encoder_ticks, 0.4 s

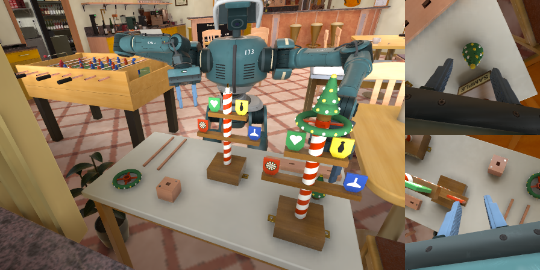R joints 120 50 -101 122 90 -71 -127, 450 -138 270, 46 19 -87, 37 -93 -1, 40. L joints 105 39 -121 72 -71 74 -32, 562 298 108, 0 0 -100, 86 52 -1, 65. Torso joints 280. Base. Camera 1142 64 550, -85 -19 -49, -19 98 -5
3414,2617,901,3439,3071,1239,601,40,3244,2496,674,2864,1236,2895,1679,65,280,0,0,2048

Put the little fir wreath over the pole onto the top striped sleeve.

3346,2658,815,3362,3005,1238,643,40,3243,2496,674,2864,1236,2894,1679,65,281,0,0,2048
